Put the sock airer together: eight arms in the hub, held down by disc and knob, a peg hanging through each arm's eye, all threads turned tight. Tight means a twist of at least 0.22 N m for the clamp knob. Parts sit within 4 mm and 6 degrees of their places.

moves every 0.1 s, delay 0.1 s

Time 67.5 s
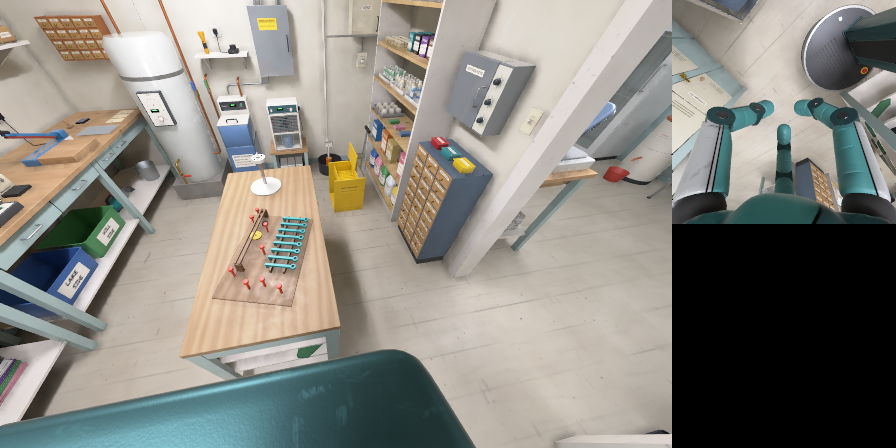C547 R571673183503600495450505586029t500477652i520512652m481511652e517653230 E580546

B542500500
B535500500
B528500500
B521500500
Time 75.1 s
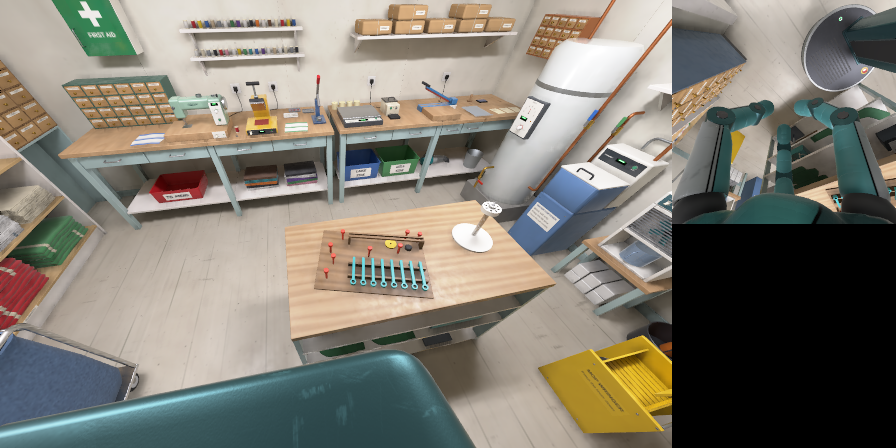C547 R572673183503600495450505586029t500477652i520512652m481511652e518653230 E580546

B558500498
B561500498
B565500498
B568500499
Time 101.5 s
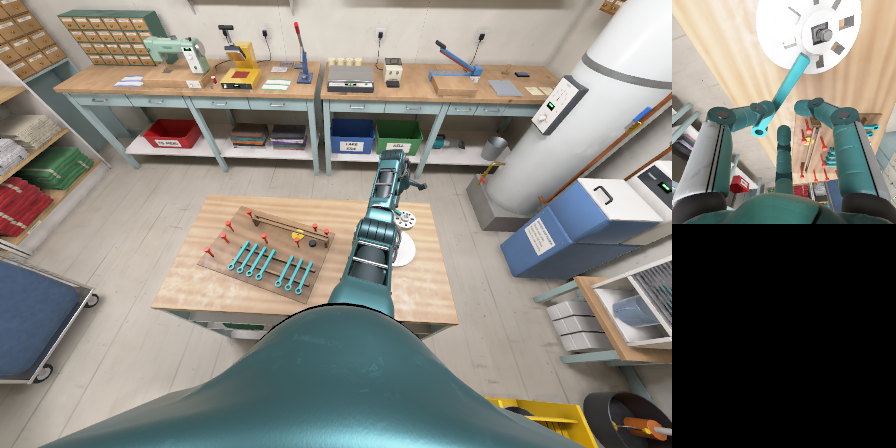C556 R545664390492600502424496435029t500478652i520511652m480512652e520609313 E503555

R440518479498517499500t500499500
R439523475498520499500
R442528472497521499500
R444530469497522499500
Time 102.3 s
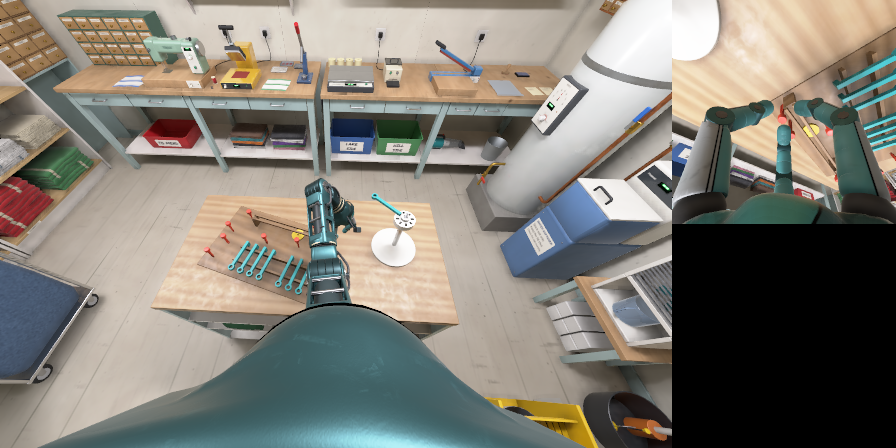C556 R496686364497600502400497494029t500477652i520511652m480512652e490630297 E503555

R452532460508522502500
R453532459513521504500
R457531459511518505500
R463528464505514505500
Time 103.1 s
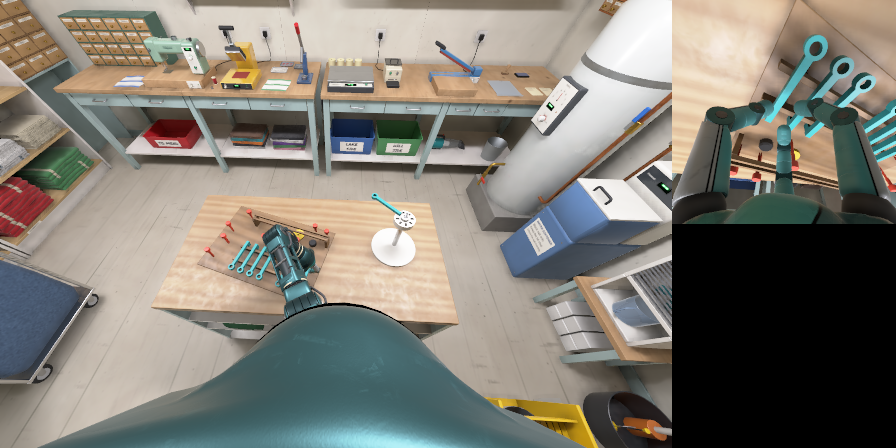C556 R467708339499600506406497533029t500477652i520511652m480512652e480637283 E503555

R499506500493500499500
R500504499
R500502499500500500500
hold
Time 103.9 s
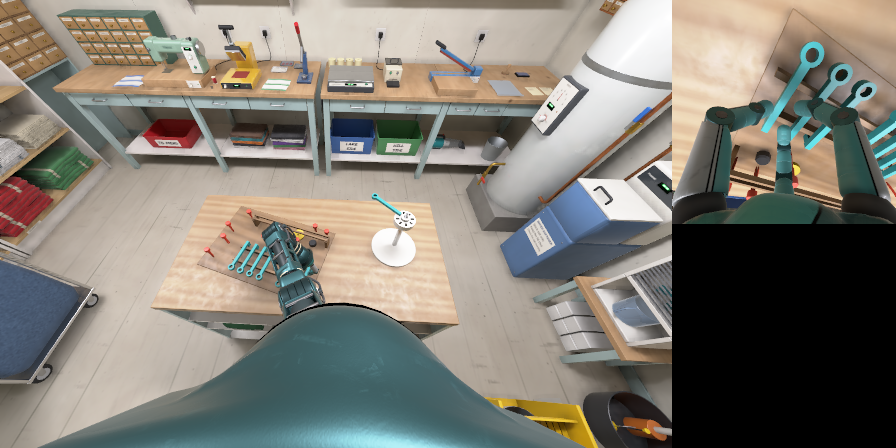C556 R467710338500600500406500533029t500477652i520511652m480512652e478634287 E503555

R501505500
R501511500500499500500
R500515500
R499516501
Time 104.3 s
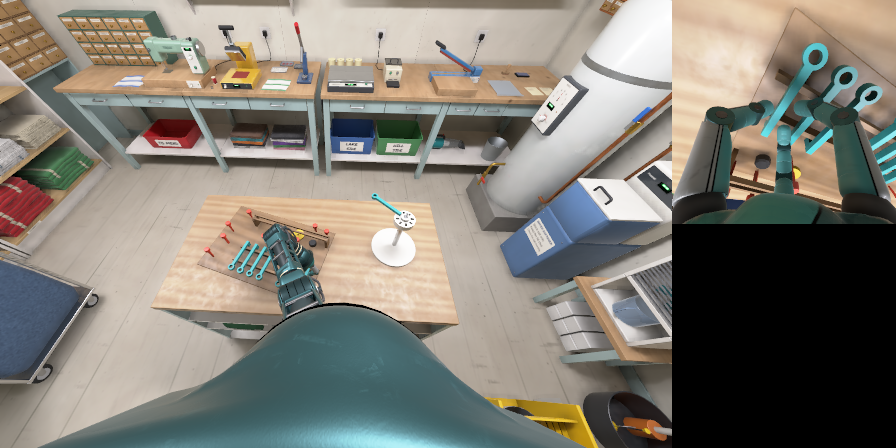C556 R467714338500600500405500533029t500477652i520511652m480512652e477633289 E503555

R500512501
R500507500
hold
hold
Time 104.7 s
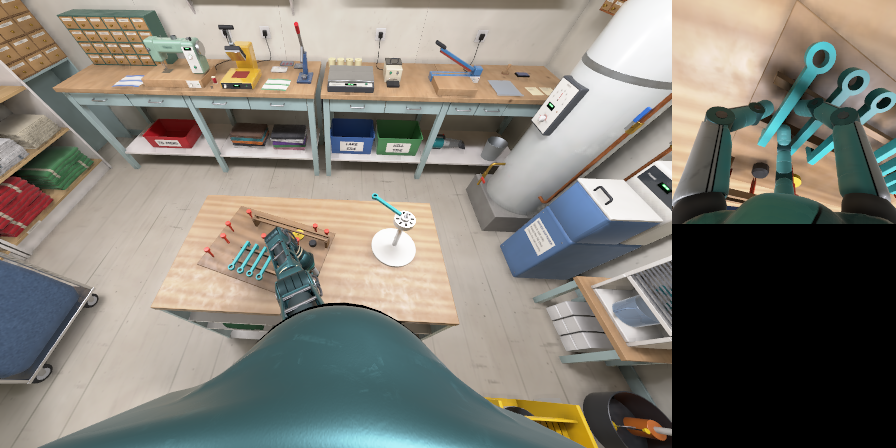C556 R467718338500600500405500533029t500477652i520511652m480512652e476631291 E503555

hold
Rt500509500i499499500m501499500
hold
hold
Rt500503500
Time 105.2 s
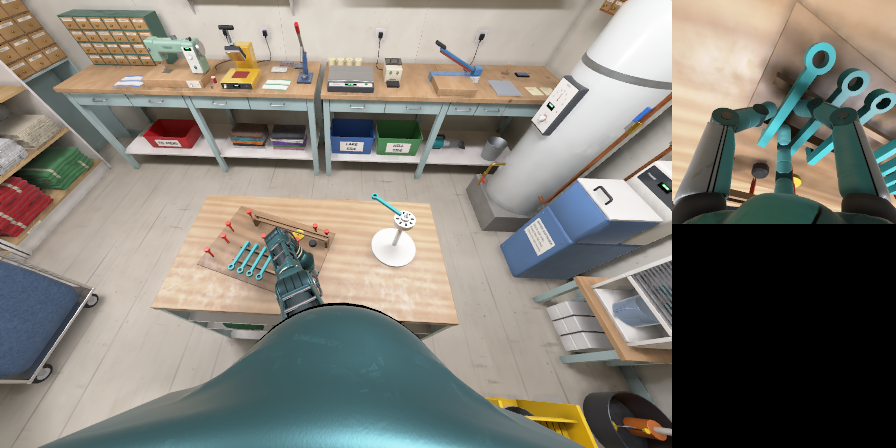C556 R467718338500600500405500533024t500484652i519511652m481511652e476632291 E503555

Rt500504500i500500501m501499501
Rt500505500i499500501m502499501
Rt500506499
Rt500506498i498499500m503498500
Rt500506497m503498499
Rt500506496i497498499m503498498
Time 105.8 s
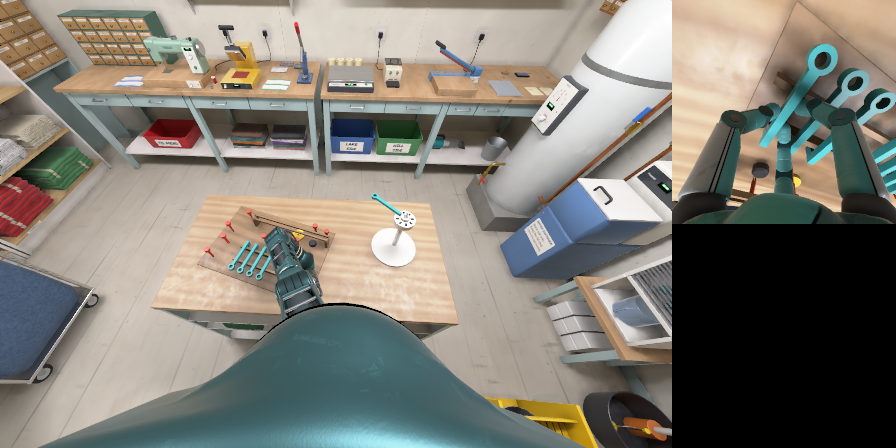C556 R467718339500600500405500533022t500486654i519511653m481511654e476632291 E503555

hold
hold
R500497500
R500493500
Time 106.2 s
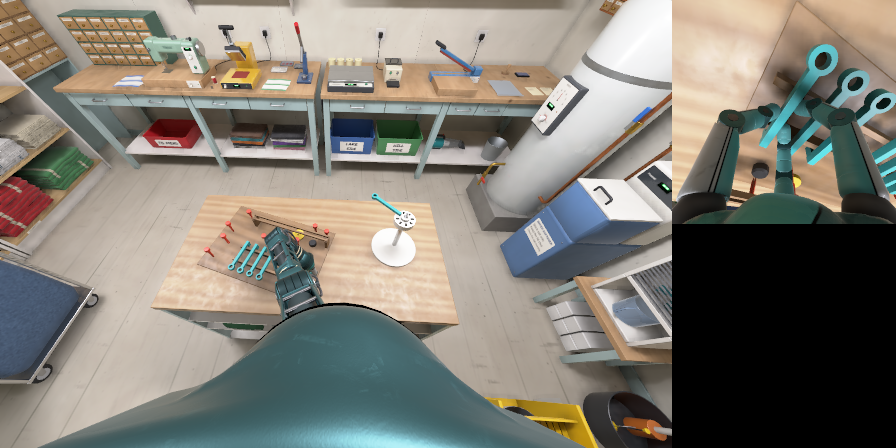C556 R467718338500600500405500533022t500486652i519511653m481511653e476632291 E503555

R502487501501500501500
R503481502504501502500
R509480504511505503500
R516480507518510506500
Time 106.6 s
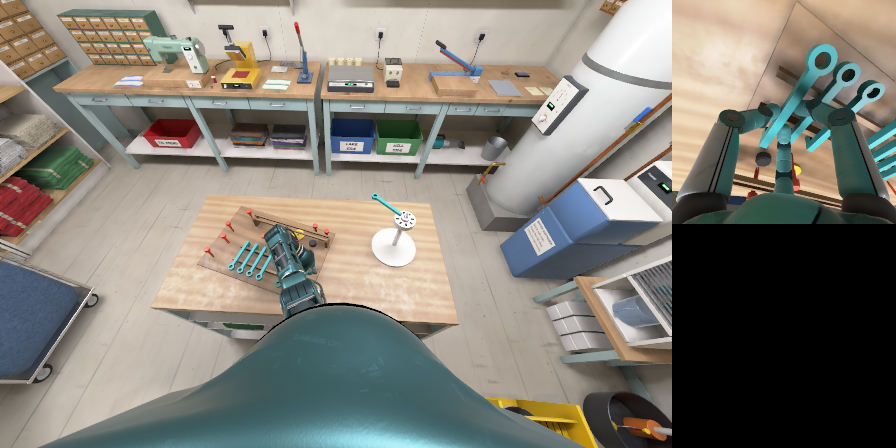C556 R468711339498600504406497534022t500486652i519511653m481511653e479635286 E503555

R522479509524516509500
R526478511528522511500
R528478512528525513500
R530477513527528515500
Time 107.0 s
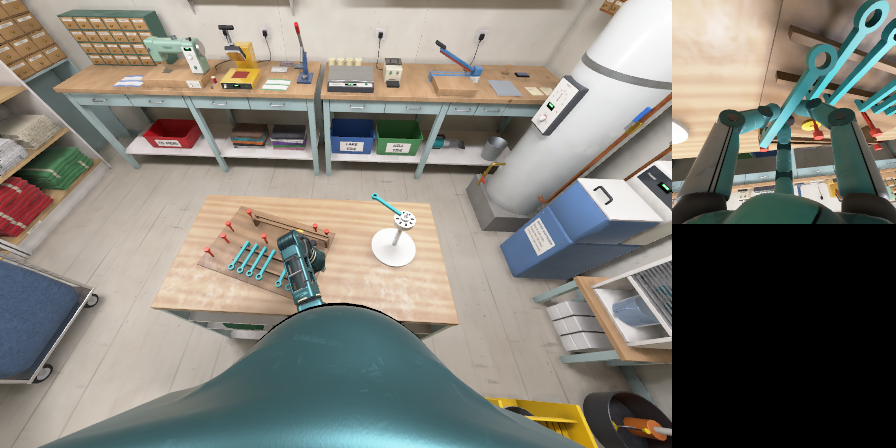C556 R478701345491588546423465553022t500486652i519511653m481511653e492646266 E503555

R533473515521533518500
R537470517515537521500
R539470518510538524500
R539471518508537525500
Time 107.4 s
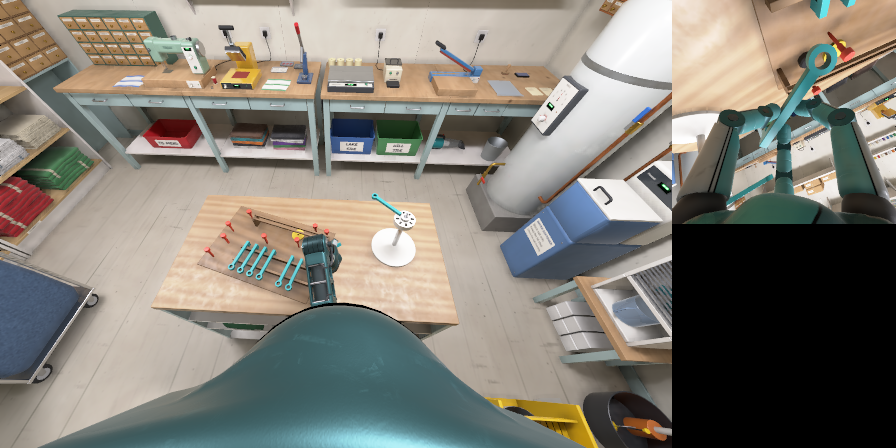C556 R492690352497573568464436568022t500486652i519511653m481511653e497648261 E503555

R538471517507537526500
R537471515506537528500
R537472513505537529500
R537472513505537529500
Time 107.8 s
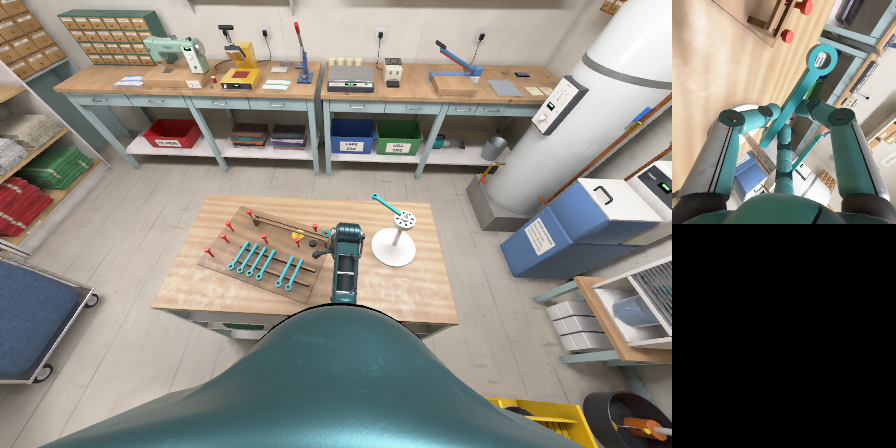C556 R510676360509567573538430560022t500486652i519511653m481511653e503647266 E503555

R536473513504536528500
R536474513503536529500
R537474513501537529500
R537475512499537528500
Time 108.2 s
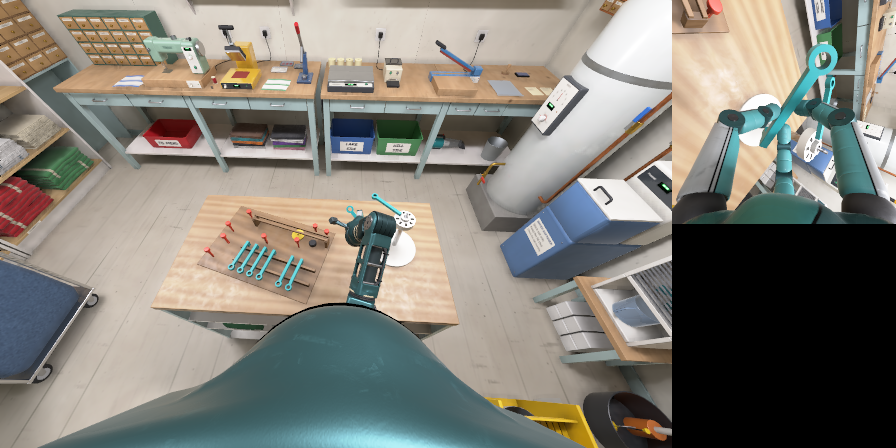C556 R526664365519571568587456522022t500486652i519511653m481511653e511644273 E503555

R537475511495537527500
R537477511492537526500
R536478511487537524500
R535479510482537523500
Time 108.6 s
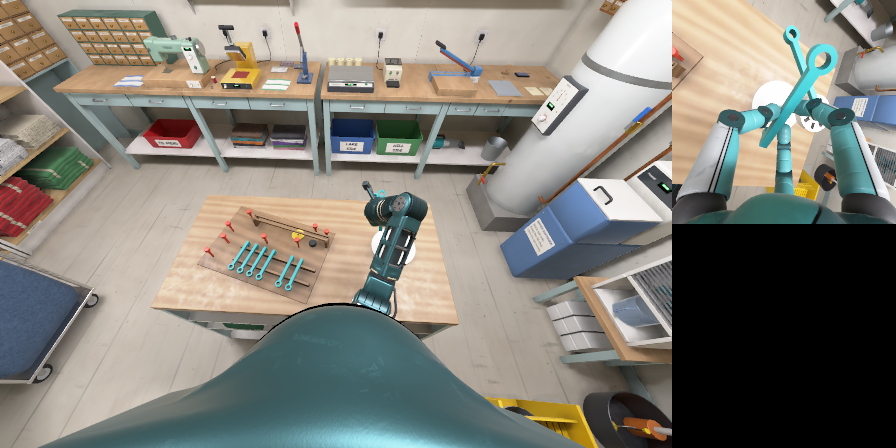C556 R540656369521583551597488479021t500486652i519511653m481511653e518638282 E503555

R535480510479536521500
R537482509478536519500
R541483509482539515500
R547485508487543510500
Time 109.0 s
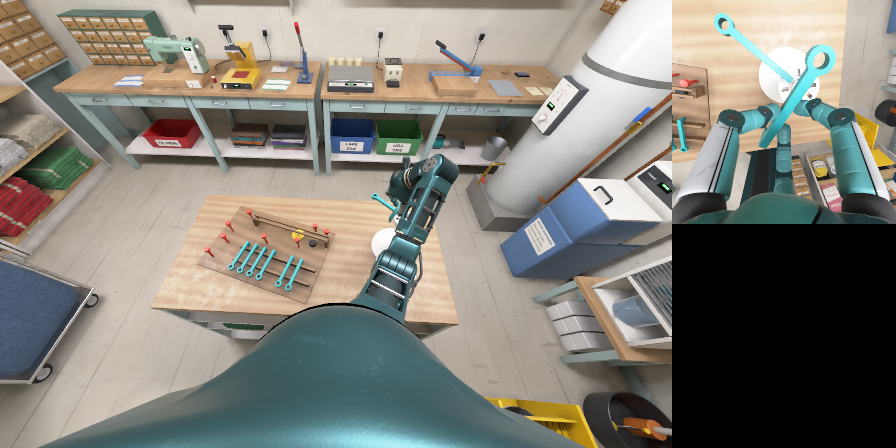C556 R558647372510599509568500427021t500486652i519511653m481511653e534616302 E503555

R553494506494545506500
R556504503500545502500
R546520501502538499500
R532532500502530498500
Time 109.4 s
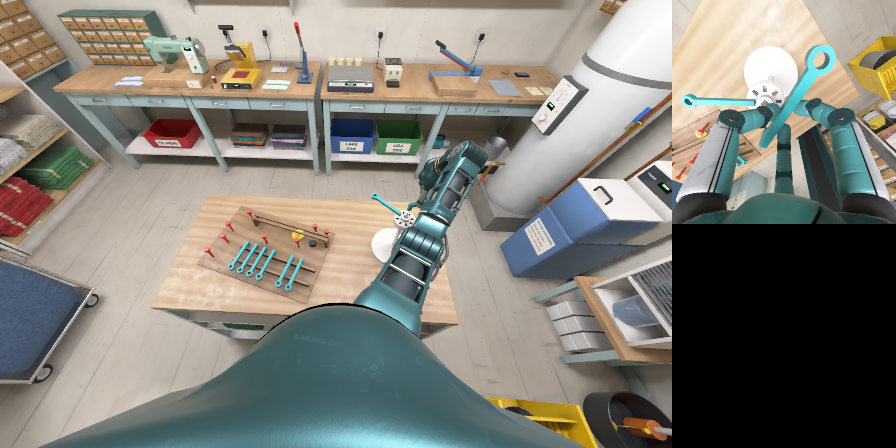C556 R579649374505600499512499401021t500486652i519511653m481511653e542606305 E503555

R517535500502518498500
R506530500
R500520500501501498500
R499511499
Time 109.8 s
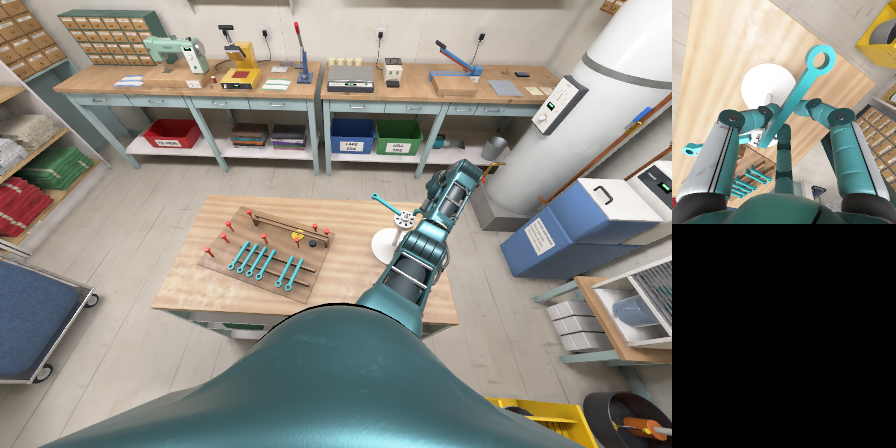C556 R584660374506600500496500400021t500486652i519511653m481511653e542609303 E503555

hold
hold
hold
hold
hold
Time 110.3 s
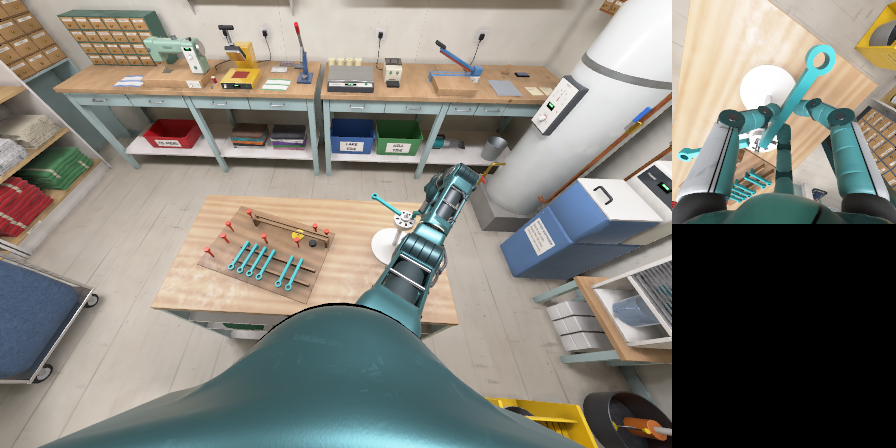C556 R584661374507600500496500400021t500486652i519511653m481511653e541610303 E503555

R500503501498500499500
R501505501497500498500
R501505501
R500505500499500499500
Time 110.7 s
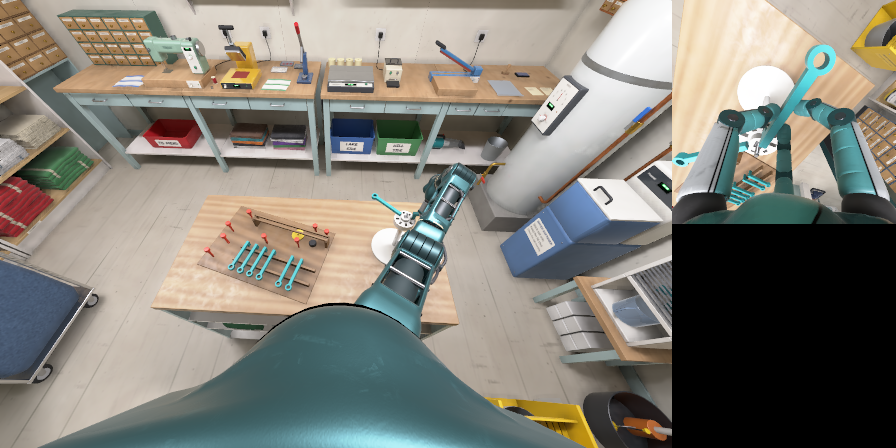C556 R584663374509600497496498400021t500486652i519511653m481511653e541608304 E503555

R500504500
R499504500
R499503500
R499503500
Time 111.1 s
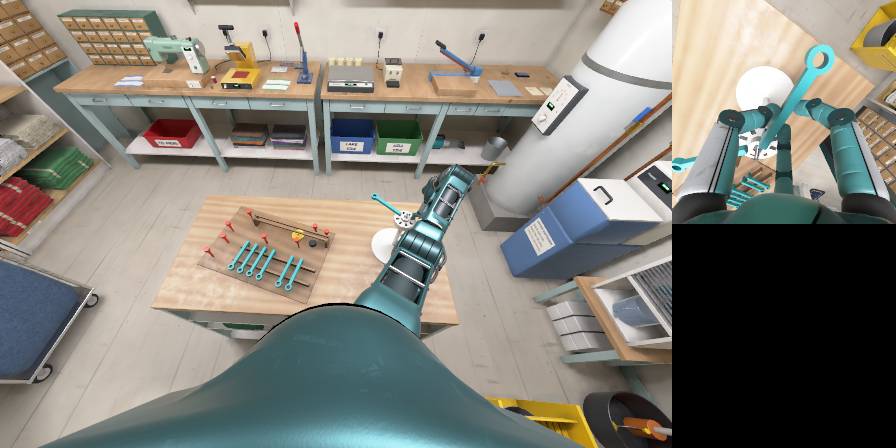C556 R584665375509600497496497400021t500486652i519511653m482511652e541608304 E503555

R499502500
hold
R500500500
hold
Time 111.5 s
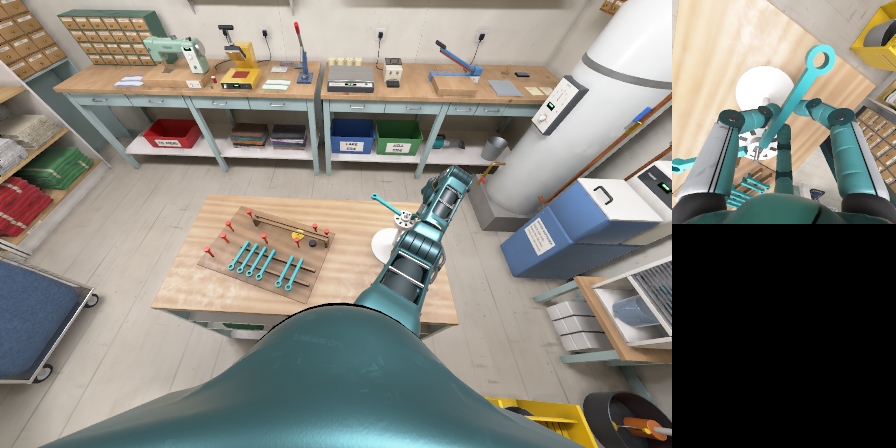C556 R584665374509600497496497400021t500486652i519511653m481511652e541608304 E503555

hold
hold
R501503500501500501500
R501506500
R501508499501500502500
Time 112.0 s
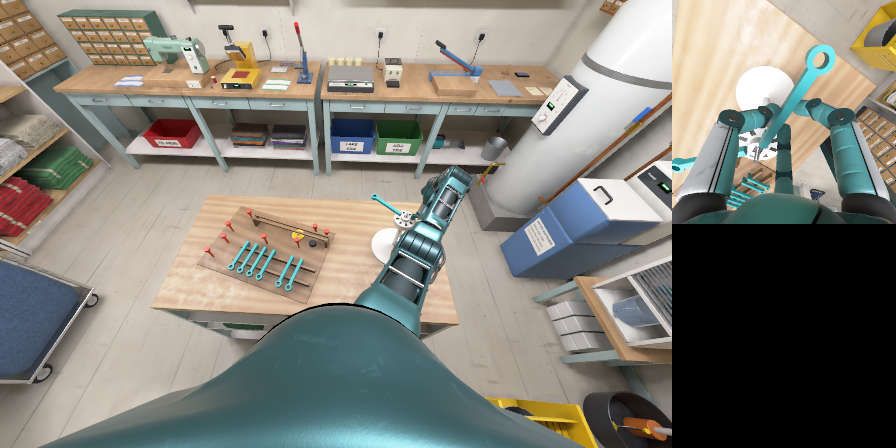C556 R584666374509600498496498400021t500486652i519511653m481511652e541608304 E503555

R501508499
R501507500500500501500
R500505501500500501500
R500503500
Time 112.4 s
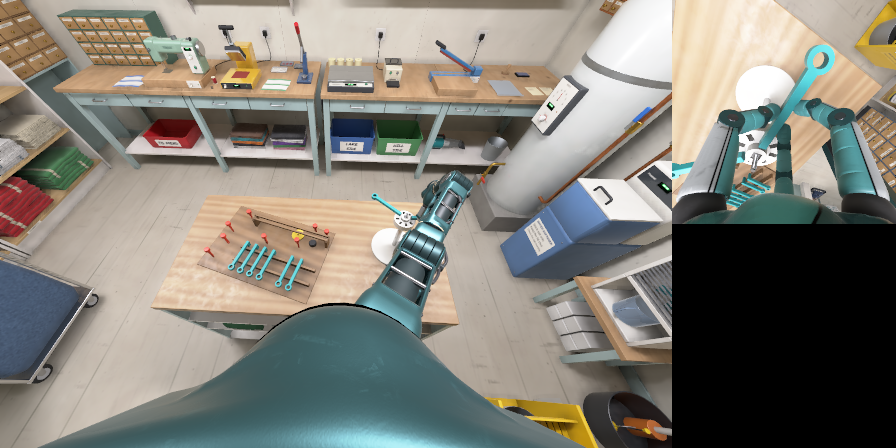C556 R584669374507600498496498400021t500486652i519511653m481511652e542607304 E503555

hold
hold
R500500500
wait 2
Rt500499500i500500499m499500500
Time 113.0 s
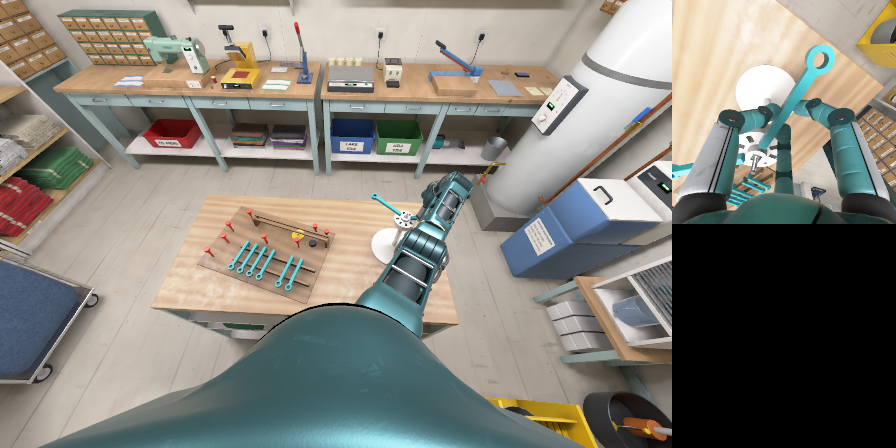C556 R584670374506600498496498400021t500486652i519511653m482511652e542607304 E503555

R500500500500499500500t500499500i500500501m501500500
Ri501501500m499500500
R500500500500500500500t500499500i502501500m498501500
Ri502501500m497502500
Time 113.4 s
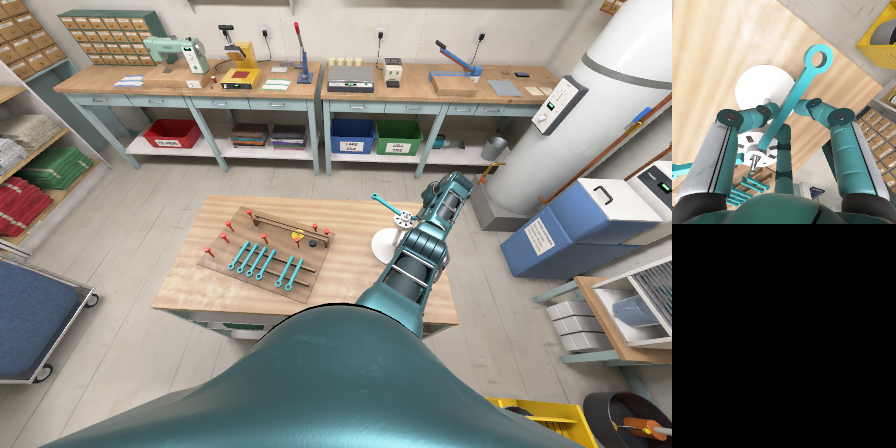C556 R584670374506600498497498400024t500484653i520511653m481511652e542607304 E503555

Rt500498500i503502500m497502500
R500497500t500497500i503502500m496502500
R500493500t500494500i501500500m499501500
R498485500i499499499m501500500
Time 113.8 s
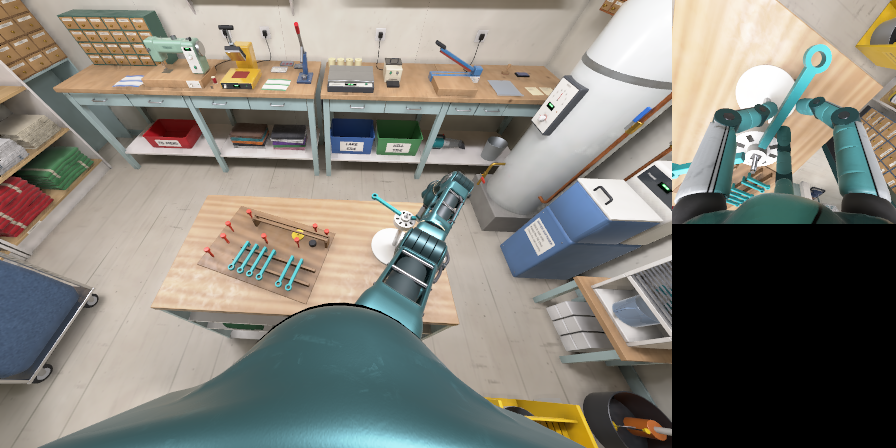C556 R584669374506600498497498400031t500480653i523513653m477513652e542607304 E503555

R493478501m503498500
R476475503i498499499
R457477503
R441488501499497500500
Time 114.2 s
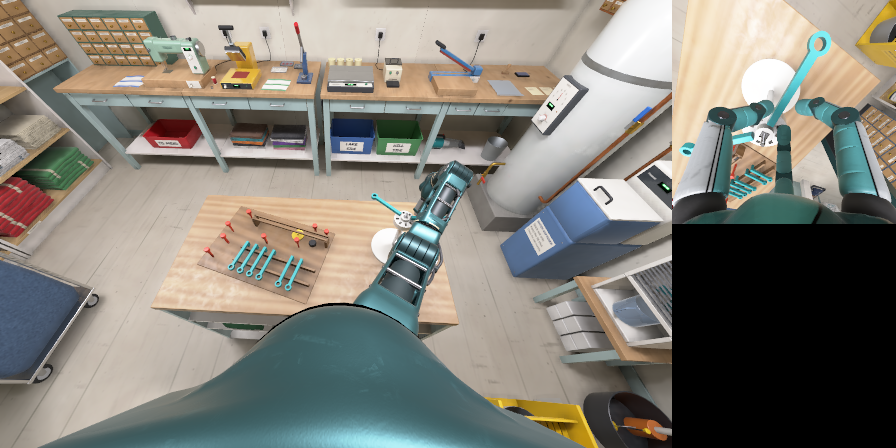C556 R577660375506600499497499400030t500477653i521512652m480512652e539610304 E503555

R434499499499494501500
R432508497499488501500
R435512495498483501500
R436515492498479502500
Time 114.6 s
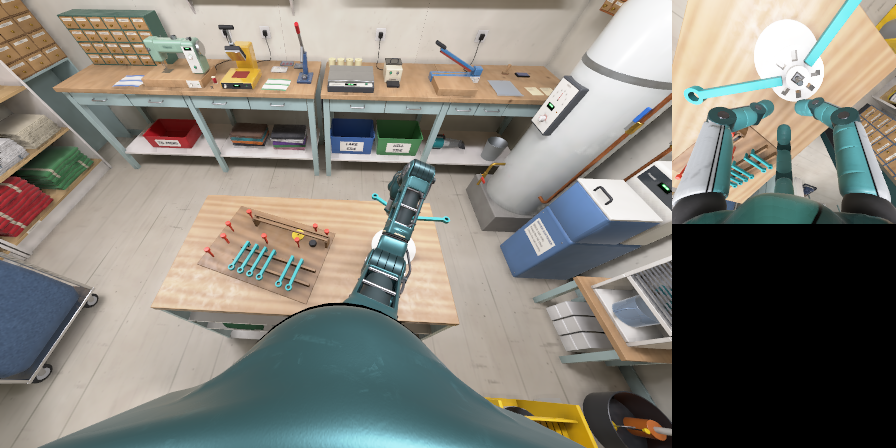C556 R547661374506600498513498401030t500477653i521512652m480511652e523625300 E503555

R436517491499477503500
R436519489499475503500
R437520488499474502500
R437521486499474502500
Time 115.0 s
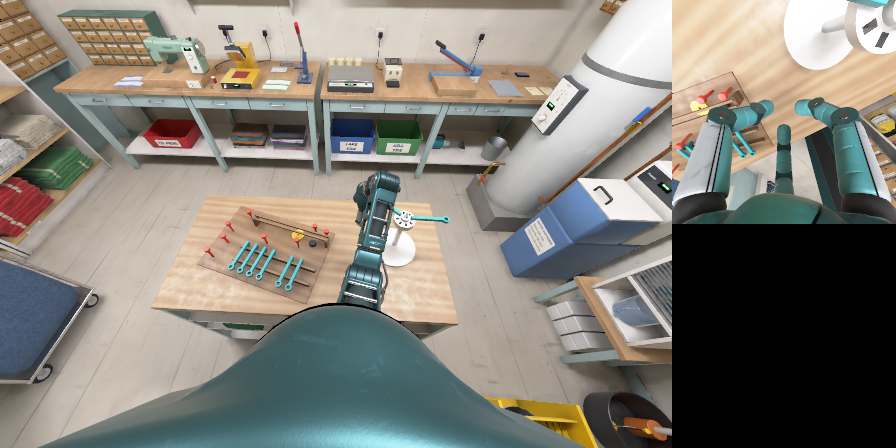C556 R520668369504600499548497412030t500477653i520512652m480511652e511632294 E503555

R438522485499474503500
R439522484499474503500
R440523483500475502500
R440524482500476502500
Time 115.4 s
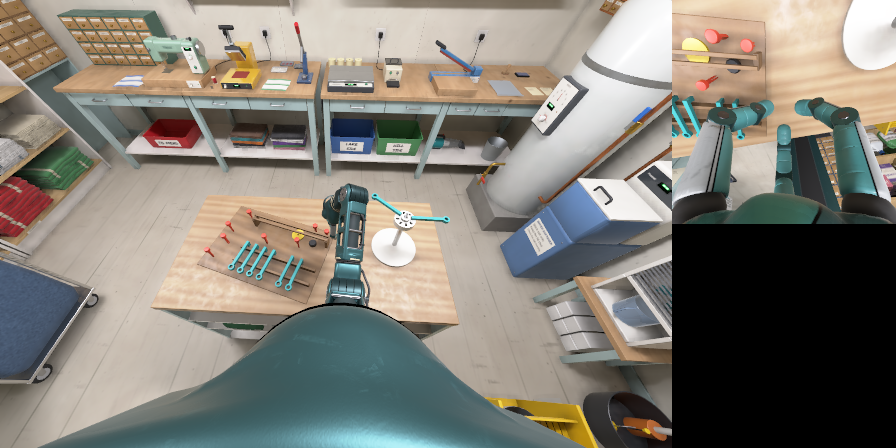C556 R496677363502600499574498433030t500477653i520512652m480511652e504636290 E503555

R442524481500477502500
R442526480500479502500
R443527479500483502500
R445529478500489502500
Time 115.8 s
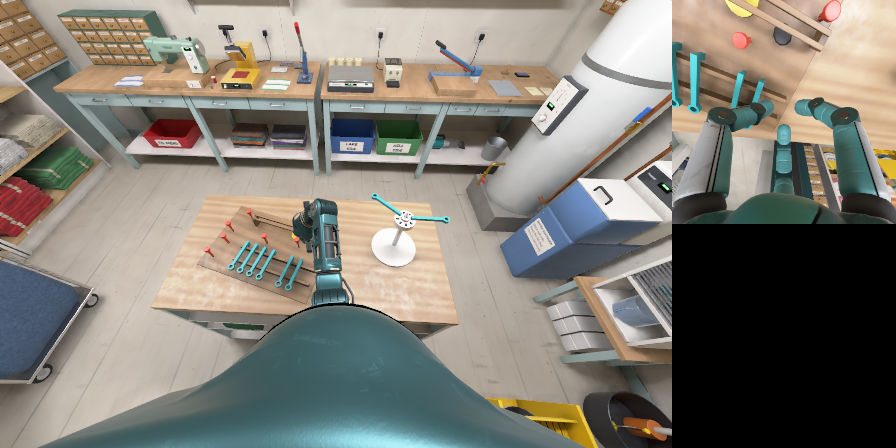C556 R468689354500600499593499463030t500477653i520512652m480511652e494640283 E503555

R449530479500495501500
R459531481
R471529486
R484523491
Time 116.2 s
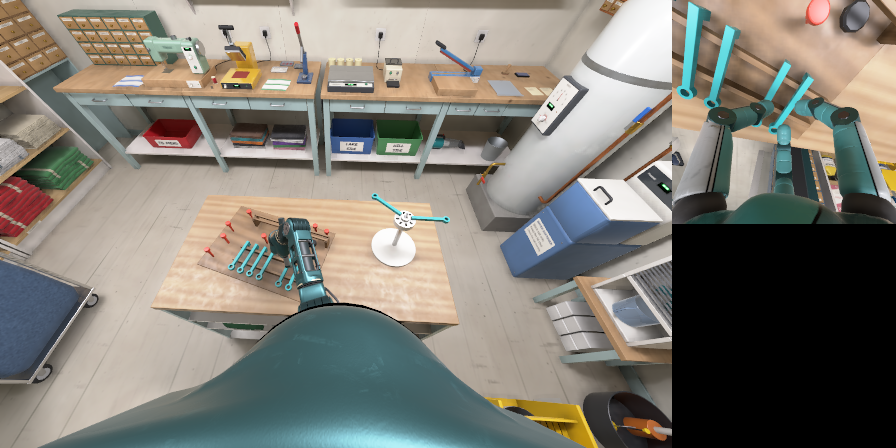C556 R450702346500600499594499467030t500477653i520512652m480511652e488641278 E503555

R493516496
R498508499
hold
hold
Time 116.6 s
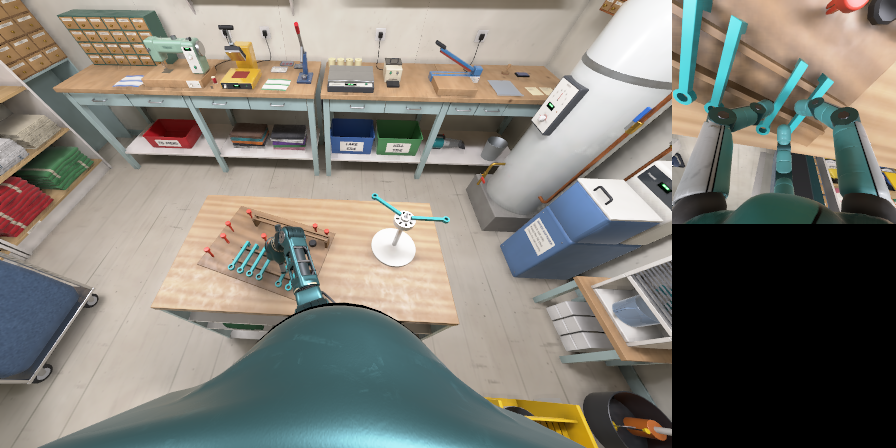C556 R448706345500600499594500467030t500477653i520512652m480511652e487642278 E503555

hold
R500504500e500504500
R500509500e500509500
R500511500e500512500
R500507501e500508500
